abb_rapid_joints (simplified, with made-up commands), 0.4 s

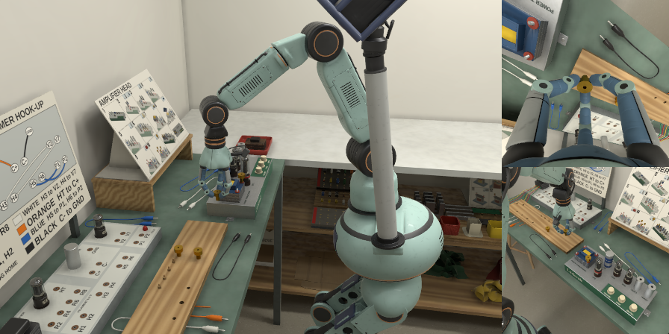R joints -27 12 106 -5 54 -64, 387 204 998, 0 1 -100, -7 100 1, 18, tips 0 -18 147, 15 8 147, -15 8 147. Torso joints 241. Base. Camera -87 1375 1668, 27 -86 -42, -96 -29 -1
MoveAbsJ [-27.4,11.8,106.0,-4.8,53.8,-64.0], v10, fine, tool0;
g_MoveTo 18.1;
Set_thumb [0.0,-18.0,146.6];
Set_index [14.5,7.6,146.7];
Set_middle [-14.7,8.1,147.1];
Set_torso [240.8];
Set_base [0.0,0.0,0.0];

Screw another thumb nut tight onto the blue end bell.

MoveAbsJ [-14.9,9.6,108.4,-2.9,53.0,-77.5], v300, fine, tool0;
g_MoveTo 3.5;
Set_thumb [0.0,-6.1,141.1];
Set_index [-2.4,-1.5,137.3];
Set_middle [4.0,-2.5,136.5];
Set_base [0.1,0.0,0.0];
